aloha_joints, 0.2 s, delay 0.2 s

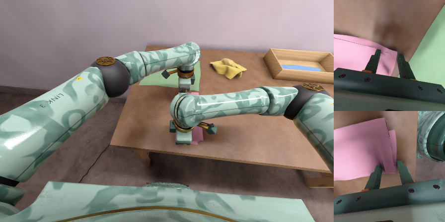R joints 81 21 -94 122 102 -110 47, 347 -40 17, 3 0 -100, -100 -1 -3, 38. L joints 90 -11 -96 39 118 -97 -9, 574 -47 15, -4 0 -100, 100 2 -4, 41. Torso joints 261. Base. Camera 168 4 482, 54 3 -84, 6 -100 0
[1.571, -0.189, -1.679, 0.688, 2.054, -1.692, -0.151, 0.37, 1.417, 0.368, -1.649, 2.127, 1.786, -1.928, 0.815, 0.35, 0.261, 0.000, 0.000, 0.000]

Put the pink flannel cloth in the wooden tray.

[1.567, -0.195, -1.683, 0.686, 2.051, -1.695, -0.146, 0.26, 1.398, 0.369, -1.635, 2.115, 1.781, -1.942, 0.804, 0.24, 0.260, 0.000, 0.000, 0.000]
